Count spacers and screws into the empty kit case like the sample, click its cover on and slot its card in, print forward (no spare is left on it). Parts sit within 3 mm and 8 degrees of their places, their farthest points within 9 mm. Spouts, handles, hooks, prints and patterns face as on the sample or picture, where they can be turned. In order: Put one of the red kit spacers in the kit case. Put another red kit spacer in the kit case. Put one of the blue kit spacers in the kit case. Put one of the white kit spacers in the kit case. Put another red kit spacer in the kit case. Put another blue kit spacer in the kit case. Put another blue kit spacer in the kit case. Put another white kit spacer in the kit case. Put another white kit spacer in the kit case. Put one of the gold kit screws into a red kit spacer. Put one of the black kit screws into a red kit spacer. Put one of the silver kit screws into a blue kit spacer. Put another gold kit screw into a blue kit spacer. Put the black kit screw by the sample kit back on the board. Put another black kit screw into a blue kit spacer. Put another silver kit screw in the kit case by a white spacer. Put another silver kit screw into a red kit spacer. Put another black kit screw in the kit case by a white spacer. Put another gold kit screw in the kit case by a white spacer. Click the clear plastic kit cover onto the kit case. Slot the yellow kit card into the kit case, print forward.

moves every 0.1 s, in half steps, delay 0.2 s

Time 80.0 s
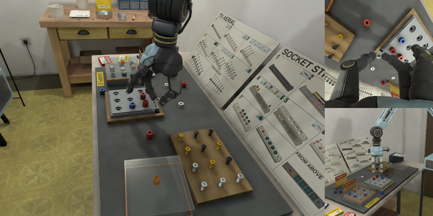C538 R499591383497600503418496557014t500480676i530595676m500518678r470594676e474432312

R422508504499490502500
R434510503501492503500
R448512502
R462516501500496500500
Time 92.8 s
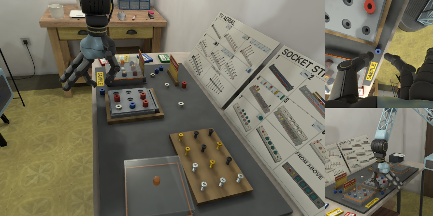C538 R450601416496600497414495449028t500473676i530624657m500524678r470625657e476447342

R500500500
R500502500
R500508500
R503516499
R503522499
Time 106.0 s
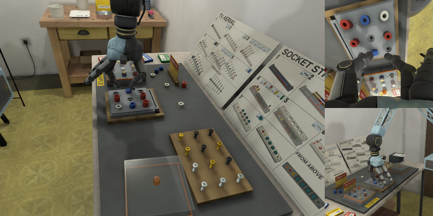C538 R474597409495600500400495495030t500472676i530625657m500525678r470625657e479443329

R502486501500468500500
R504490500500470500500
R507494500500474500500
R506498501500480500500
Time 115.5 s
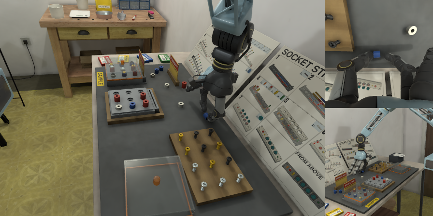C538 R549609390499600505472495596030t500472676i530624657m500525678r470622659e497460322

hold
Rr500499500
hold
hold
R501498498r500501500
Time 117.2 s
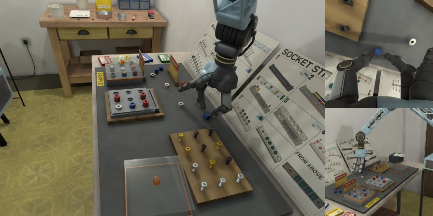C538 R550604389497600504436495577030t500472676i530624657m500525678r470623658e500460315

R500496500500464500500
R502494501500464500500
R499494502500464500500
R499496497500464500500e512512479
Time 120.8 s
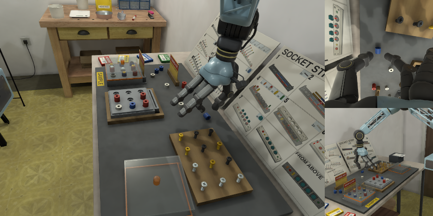C538 R549601389496600498407495463030t500472676i530624657m500525678r470623658e507469304

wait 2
R502508497500498500500
R504518493500496500500
R504524493
R503524495
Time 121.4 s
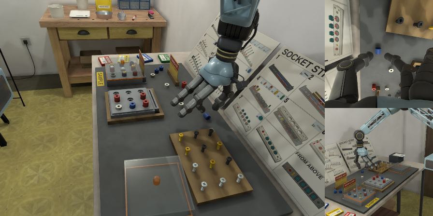C538 R549603388496600498408495462030t500472676i530624657m500525678r470623658e508470304

R501520498
R500518500t500503500m500498500
R500512500t500506500m500495500
R500506500m500495500
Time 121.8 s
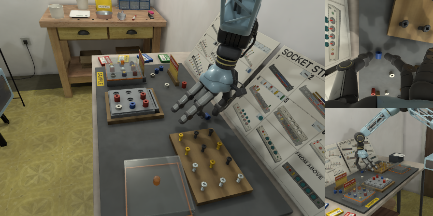C538 R550608387496600498408495461030t500472676i530624657m500525678r470623658e509473304

R500502500t500506500m500495500
Rt500506500m500495500
Rt500506500m500495500
Rt500503500m500499500
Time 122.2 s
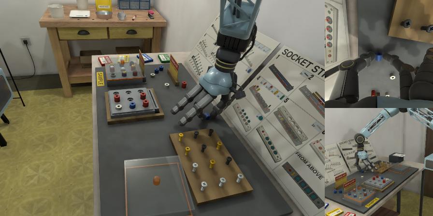C538 R550609387496600498408495461018t500479676i530624657m500520678r470623658e510473304

Rt500503498m500495498r500501499
Rt500505497i500496504m500490496r500497503
Ri500493506r500492506
Rt500506498i500492507m500490497r500490508
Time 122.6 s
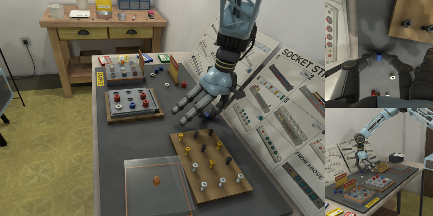C538 R550609387496600498408495461015t500481676i530624657m500519678r470623659e510473304

R500498500i500490508
R500486500i500492506r500492506
R500474500r500492505
R500470500489500498500
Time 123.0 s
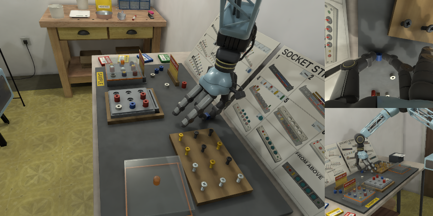C538 R550609387496600498408495461013t500482676i530614666m500518678r470613666e509472304

R500478500479502497500i500498501m500490496r500495503
R500488504470502496500t500504499i500498501r500494503
R501496503464502495500t500503499m500498499r500494503
R501500503462504494500t500499501i500517487m500503503r500520485
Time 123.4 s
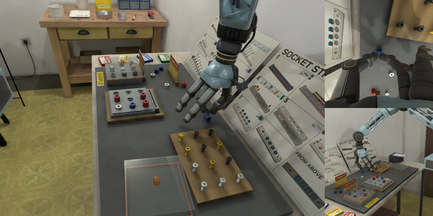C538 R550603387497599488408493462000t500486674i530608670m500509675r470606671e507470312

R500502504462504494500t500501502m500502503
R501504503462504494500m500501503e491540585
R502504501471502495500t500503501m500497501
Rt500504500m500496500
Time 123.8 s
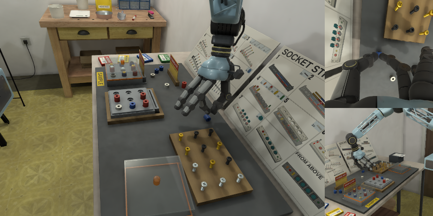C538 R551603387500593462406487468001t500487675i530622660m500511678r470621660e504476330

Rt500503499i500499500m500496498r500500501
R499498497498500499500t500506498i500496503m500491496r500494505
Rt500503499i500493506m500495498r500493506
Rt500503499i500493506r500493506
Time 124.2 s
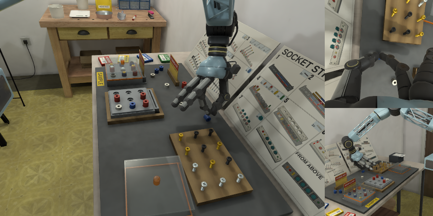C538 R551603387501589454406485469000t500489676i530623658m500509678r470625657e504478334

R501498498504500500500t500501499i500495504m500497499r500500499
R500500500511500502500t500495500i500501499m500504500r500505496
R499498497520500502500t500486500i500507495m500513500
R498498499530500504500t500484500i500508493m500516500
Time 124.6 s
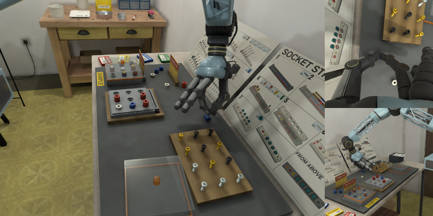C538 R551603387501589455406486469000t500489676i530616664m500509678r470615666e504477332

R499498497536500505500i500506495r500505496
R500498496538500506500r500505496
R499500497538500506500r500505495
R499500497532500505500
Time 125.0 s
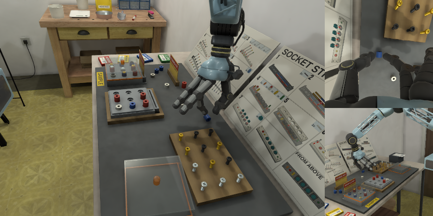C538 R551603387499597476406490466026t500475676i530624657m500524678r470620661e506471317

R501498498524500502500
R500500500517500503500
hold
hold
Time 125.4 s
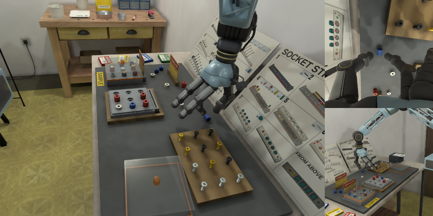C538 R550603388497600496406495465030t500473676i530625657m500526678r470624657e508469305

R500500500502500501500
R500498500
hold
hold
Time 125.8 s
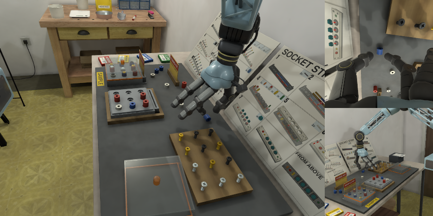C538 R550603387495600498407495465030t500473676i530625657m500526678r470625657e508470303

hold
R500506493
R497514489
R497518489
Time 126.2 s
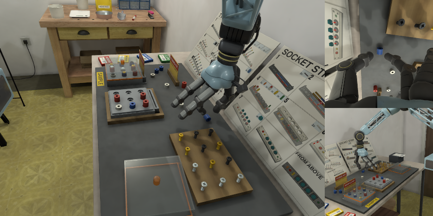C538 R550603387495600499407495465030t500473676i530625657m500526678r470625657e508470303

R497520494
R499518497
R500514500t500502500m500498500
R500510500t500505500m500495500
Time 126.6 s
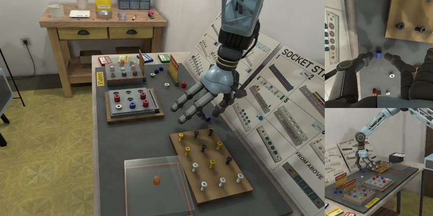C538 R550607385495600499407495465030t500473676i530625657m500526678r470625657e509471303

R498506499
Rt500505500m500495500
R498502499t500505500m500495500
Rt500505500m500495500
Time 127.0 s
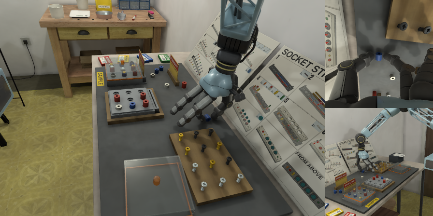C538 R550609386495600499407495465022t500476676i530625657m500521678r470625657e509472303

Rt500505500m500495500
Rt500501500m500499500
Rt500503499i500497503m500495498r500497503
Rt500504498i500493506m500494497r500494505
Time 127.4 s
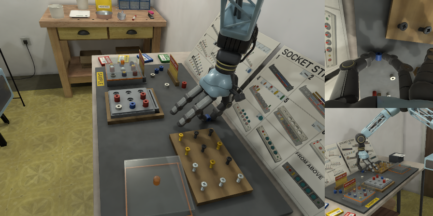C538 R550609386496600499407495465016t500479676i530625657m500518679r470625657e509472303

Rt500506498i500493506m500493497r500493506
R498500499i500493506m500494498r500492506
R498488499i500493505r500492506
R500474500498500499500r500492506
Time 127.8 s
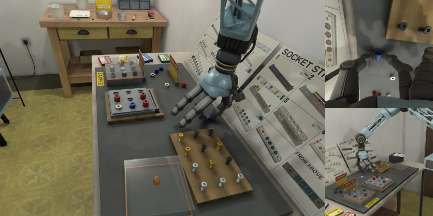C538 R550609386496600499407495465014t500479676i530619662m500517678r470619662e509472303

R501468503491496495500i500497502r500493505
R499472506483490490500i500495503r500493505
R497484510475486488500
R497496510471482486500
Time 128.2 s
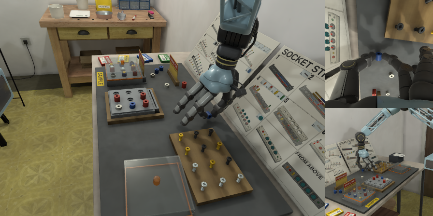C538 R550604386498600494407496463014t500480676i530613667m500517678r470610668e506468307

R498500511470482485500i500496502
R498500511471482483500e481504574
R496500511471482483500
R495502509471482483500
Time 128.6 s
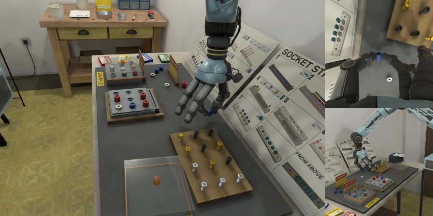C538 R550603387510596475412497452014t500480676i530607670m500517678r470606671e502467323

R497502510469482482500
R497502510468482484500
R497502510470482485500
R498504508471480483500
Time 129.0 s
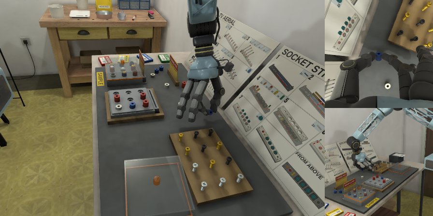C538 R549603389526586457419495441014t500480676i530606670m500517678r470606671e497469338

R496504507469480482500
R495504509469482482500
R496502507471482483500
R497504505472482484500
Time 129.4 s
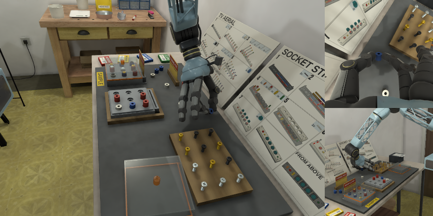C538 R549603390543571444428490432014t500480676i530606670m500517678r470606671e491474353

R497502505474484485500e482532547
R498504508477486487500
R500510504483490490500
R498514503488492493500
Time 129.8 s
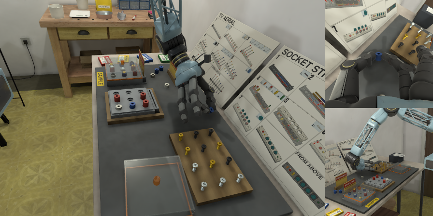C538 R549603392557554438435483426014t500480676i530606670m500517678r470606671e487480363

R498522499493496496500
R498524499
R501518498
R501512498
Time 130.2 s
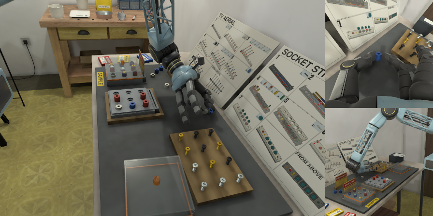C538 R549607392562546437438480424014t500480676i530606670m500517678r470606671e486485367

hold
hold
hold
Rt500503499m500495499
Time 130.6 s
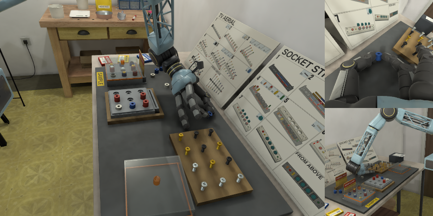C538 R549609392562546437438480424014t500480676i530606670m500517678r470606671e486486367

R498502499t500501500m500498500
Rt500499500m500500499
Rm500500499
Rt500499500m500501500
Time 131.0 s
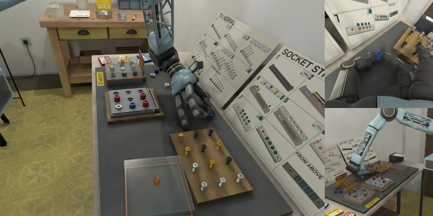C538 R548609392562546437438480424016t500480676i530606670m500518679r470606671e486486368

Rt500499500m500501500
Rt500496500m500503500
Rt500493500i500506496m500507500r500506496
Rt500493500i500512492m500507500r500512492
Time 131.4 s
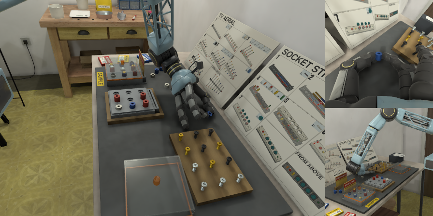C538 R548609392562546437438480424019t500478676i530606670m500520678r470606671e486486368

Rt500493500i500515490r500514490
Rt500494500i500512491r500512491
Ri500507494
R502498501t500498500i500505496m500499499r500505495
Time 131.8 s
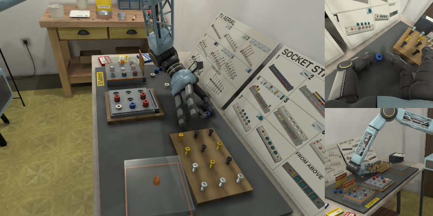C538 R548609392562546437438480424031t500473676i530620661m500526678r470619662e486486367

R502486501t500503499i500500501m500494498r500501499
R500474500t500505499i500493505m500493498r500496503
R499466497508504507500i500493506m500495499r500492506
R501468498516506512500t500499501i500504497m500503501r500503498
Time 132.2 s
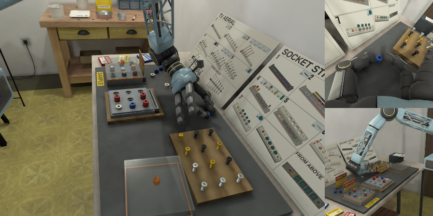C538 R549606392562546437438480424026t500473675i530621660m500522677r470622659e485484367

R505476499522508517500t500498501i500511491
R504488498527510520500i500509492
R504494498529510521500m500502501e530466432
R505494496528510523500i500501499
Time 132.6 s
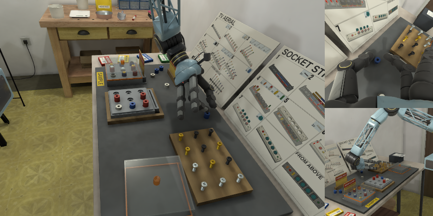C538 R549602392552562442435485425028t500473676i530624658m500524677r470624658e488474357

R505494496528510523500
R504494498531510522500
R505496496531512522500r500502498
R506496494528512523500
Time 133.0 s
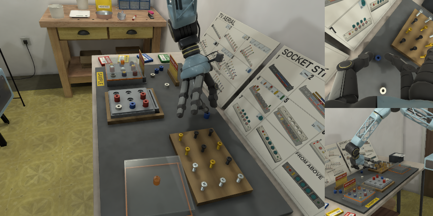C538 R549601392537581454432490427029t500473676i530625657m500525678r470623658e494468342

R505496496528510523500
R505496496531510522500
R506496494531510522500
R506498494528510523500
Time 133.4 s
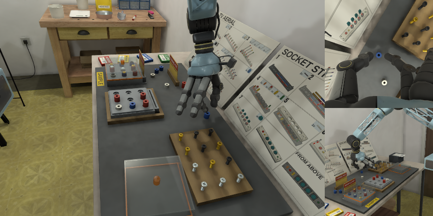C538 R550601391519594471428493431029t500473676i530625657m500525678r470623659e500466327

R502500497526508519500
R502500497522508517500
R503498495517506514500
R504500498515504511500
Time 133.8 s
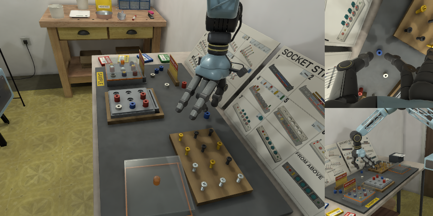C538 R550601391504599488424495435029t500473676i530625657m500525678r470623659e505468313

R501500498509504508500
R499500497508502507500
R501500498505502503500
R501500498503502502500
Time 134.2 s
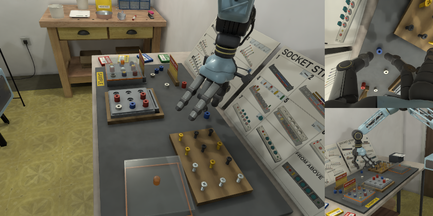C538 R550601391497600496423495437029t500473676i530625657m500525678r470623659e508470306

hold
R500500500
hold
hold
R497508498
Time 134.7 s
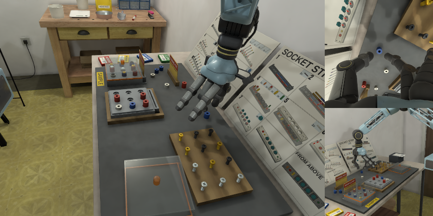C538 R550601391496600497422495438029t500473676i530625657m500525678r470623659e508470305

R496518495
R498524496
R498524499e510516499
R498520499
R498516499t500501500m500498500r500502498
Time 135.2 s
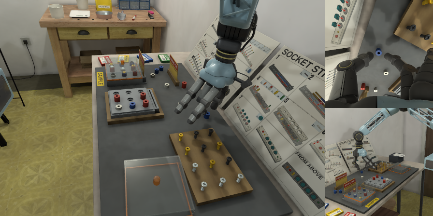C538 R550605390496600497422495438029t500473676i530625657m500525678r470623659e509472305

R500510500t500504500m500495500
R500506500m500495500
Rt500504500m500495500
Rt500504500m500495500
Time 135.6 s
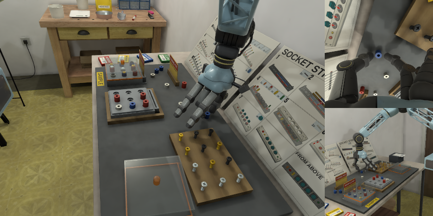C538 R550608390496600497422495438025t500475676i530625657m500523678r470622659e510474305

R500500500t500504500m500495500
Rt500504500m500495500
Rt500501499i500499501m500496498r500502498
Rt500504498i500494505m500492496r500499501
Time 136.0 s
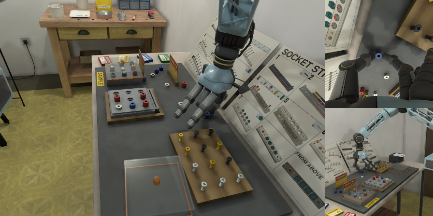C538 R550608390496600497422495438017t500478676i530625657m500518679r470622659e510474305

Rt500505498i500493506m500491496r500494505
Rt500506498i500493506r500492507
R500498500i500492506r500491507
R500486500i500492506r500492505
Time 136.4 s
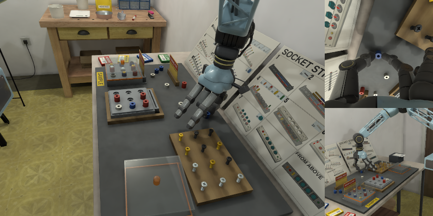C538 R550608390496600497422495438015t500478675i530620661m500517678r470619662e510474305

R496470500i500492506r500495503
R481450505500506500500i500492505r500498502
R464436511499514502500i500492505
R437440517498518503500
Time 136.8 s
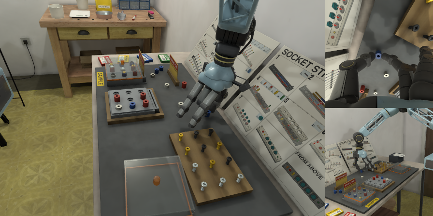C538 R549604390496600497422495438015t500478675i530611668m500517678r470605672e508470304

R416454521498520503500i500493504r500499500
R404468526498522503500r500497502
R399480527498522503500r500495503
R396492528498522503500i500497501r500495502
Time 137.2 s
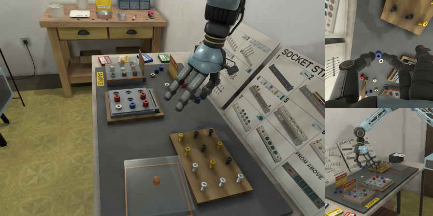C538 R534592394495600497414494450015t500478675i530602673m500517678r470607671e500458307

R397496526498522503500r500498501
R399498527498522503500i500497501r500498501
R399500527500522504500i500496501r500496502
R401504528500522504500r500497502
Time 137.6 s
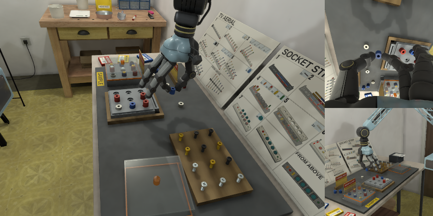C538 R511590400493600497406492466015t500478675i530598675m500517678r470602673e492450314

R404506526500520504500
R415506523500518504500r500498500
R430510518500516504500r500500499
R445512515501512503500r500500499
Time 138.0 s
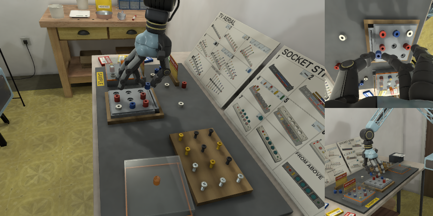C538 R490591406490599498402490481015t500478675i530594676m500517678r470600675e485445322

R457514510499508502500r500497501
R471516506
R482516503
R492512502502500501500
